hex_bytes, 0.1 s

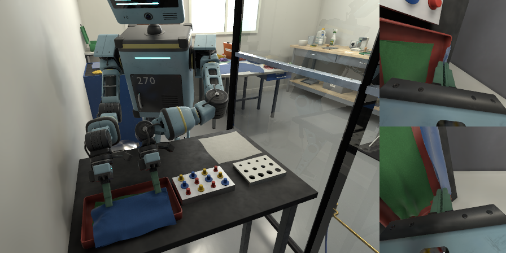R -268 535 526, 22 77 -60, 26 -64 -72, 2. L -120 534 582, 24 77 -59, 28 -64 -72, 2. Base. Camera 629, -1 45 89, 100 2 0

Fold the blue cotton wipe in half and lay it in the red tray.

7FD7B7817854801800F918017BC811858802800F90800800800
